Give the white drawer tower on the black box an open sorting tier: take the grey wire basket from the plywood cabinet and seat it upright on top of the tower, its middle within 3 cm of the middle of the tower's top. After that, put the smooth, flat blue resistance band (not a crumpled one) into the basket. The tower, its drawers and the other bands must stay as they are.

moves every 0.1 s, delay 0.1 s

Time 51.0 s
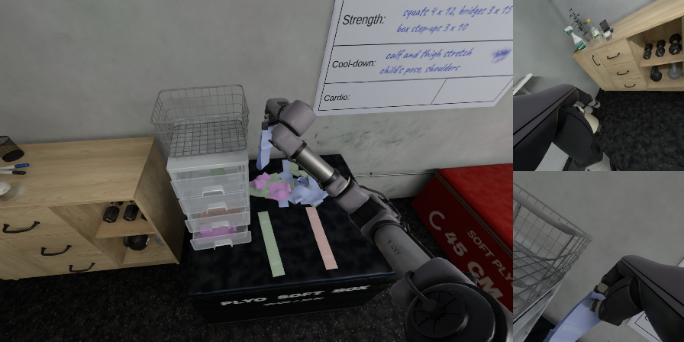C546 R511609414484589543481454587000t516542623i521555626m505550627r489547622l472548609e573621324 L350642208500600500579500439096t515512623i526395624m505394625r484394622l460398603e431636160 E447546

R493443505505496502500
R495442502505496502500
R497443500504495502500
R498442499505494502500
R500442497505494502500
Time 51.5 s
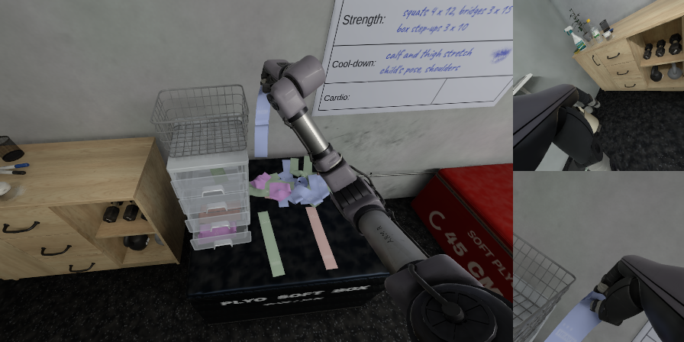C546 R507580416478585548477447582000t516542623i521554626m505550627r489547622l472548609e561610332 L350642208500600500579500439096t515512623i526395624m505394625r484394622l460398603e431636160 E447546

R501442494505494502500
R503442492506494502500
R504444491507494502500
R506445489506494502500
R508443487507493501500
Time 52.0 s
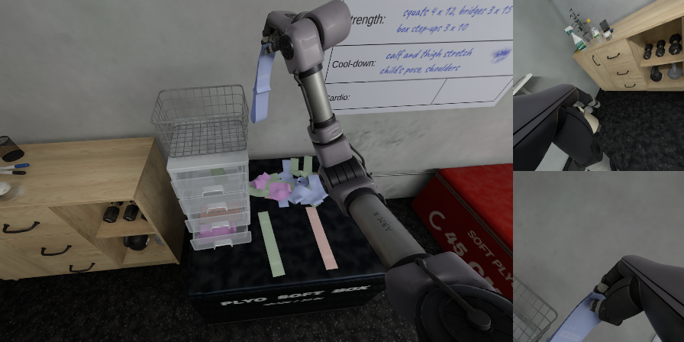C546 R508550414469579553470439573000t516542623i521554626m505550627r489547622l472548609e551596336 L350642208500600500579500439096t515512623i526395624m505394625r484394622l460398603e431636160 E447546

R509445486507493501500
R507449486507494501500
R503454486507494501500
R492461490505494500500
R479470495503494499500
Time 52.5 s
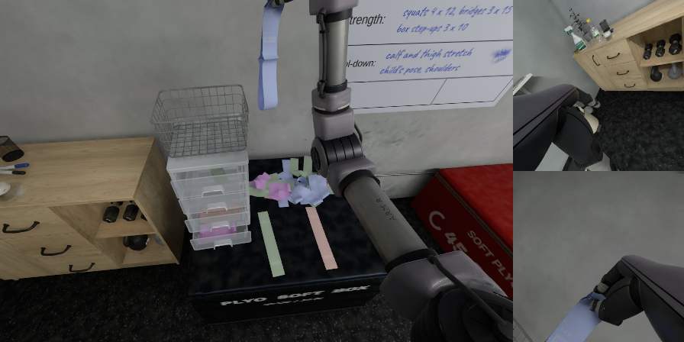C546 R511522407461572558463430562000t516542623i521554626m505550627r489547622l472548609e543579338 L350642208500600500579500439096t515512623i526395624m505394625r484394622l460398603e430636160 E447546

R463482502501495499500
R452489506500496499500
R445493509498496498500
R443495510498496498500
R442496511498496498500
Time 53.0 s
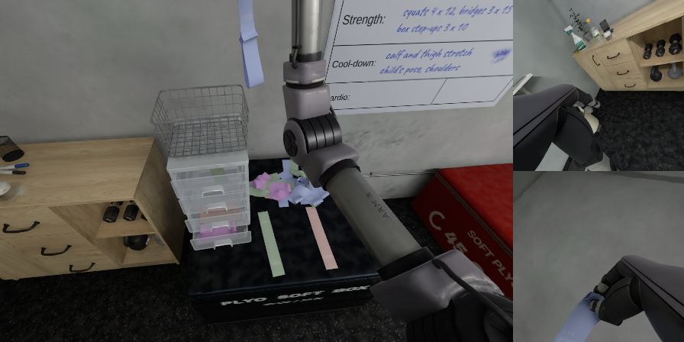C546 R492510407457571555456430556000t516542623i521554626m505550627r489547622l472548609e525565333 L350642208500600500579500439096t515512623i526395624m505394625r484394622l460398603e431636161 E447546

R444497511498497499500
R447500510498497498500
R452507509497497498500
R463518508497498497500
R473529507496499496500
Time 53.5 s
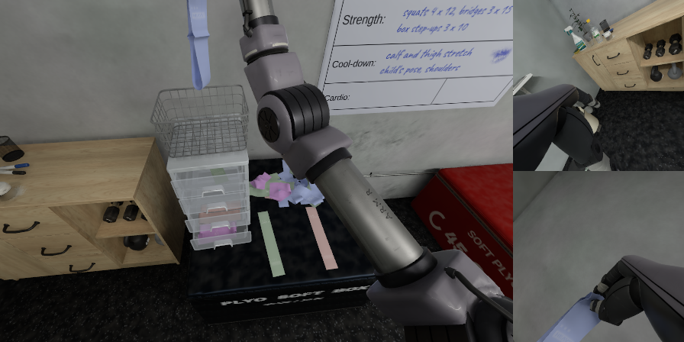C546 R465510412456576548449435556000t516542623i521554626m505550627r489547622l472548609e514547322 L350642208500600500579500439096t515512623i526395624m505394625r484394622l460398603e431636160 E447546

R483541506495500495500
R490548505494500495500
R494552505493500494500
R495552504493500494500
R495551503493500494500
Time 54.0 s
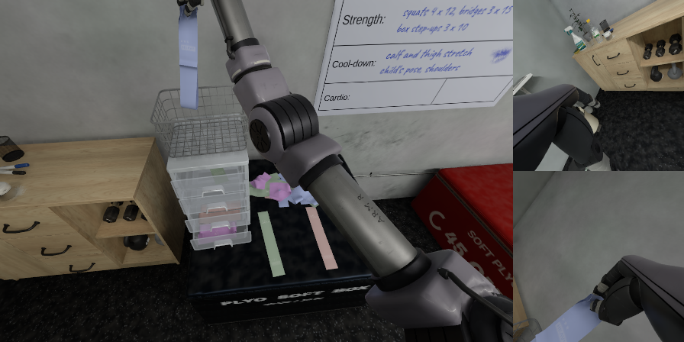C546 R456530414463584540443445561000t516542623i521554626m505550627r489547622l472548609e511554323 L350642208500600500579500439096t515512623i526395624m505394625r484394622l460398603e431636160 E447546

R495552503493500494500
R495551504493500494500
R495553504493500494500
R495552504493500494500
R495552504494500494500
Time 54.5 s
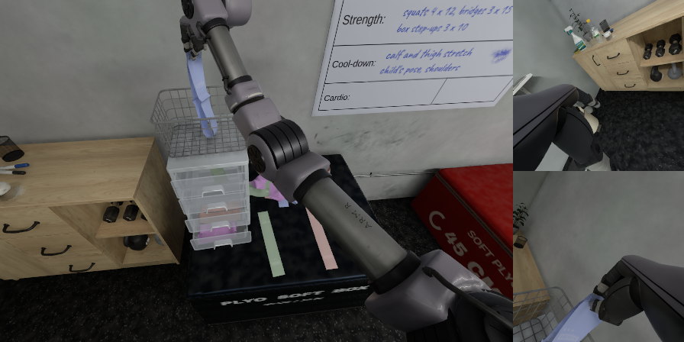C546 R454557416472591530438459567000t516542623i521554626m505550627r489547622l472548609e510567324 L350642208500600500579500439096t515512623i526395624m505394625r484394622l460398603e431636160 E447546

R495550504494500494500
R495549503494500494500
R496545502495500495500
R497543502497500497500
R498539501498500498500
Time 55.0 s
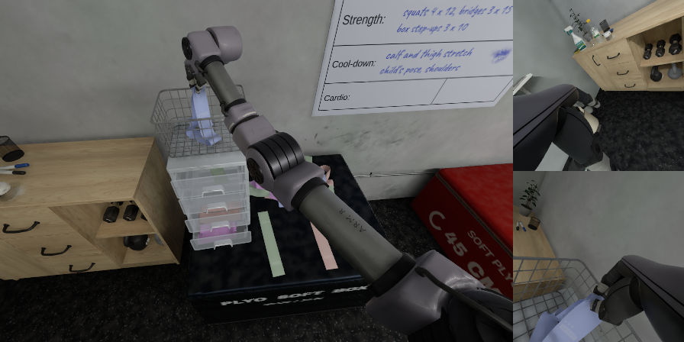C546 R452583417482596520435473571000t516542623i521554626m505550627r489547622l472548609e509574324 L350642208500600500579500439096t515512623i526395624m505394625r484394622l460398603e431636160 E447546

R499535500
R500530500
R500525500
R500517500
R500512500
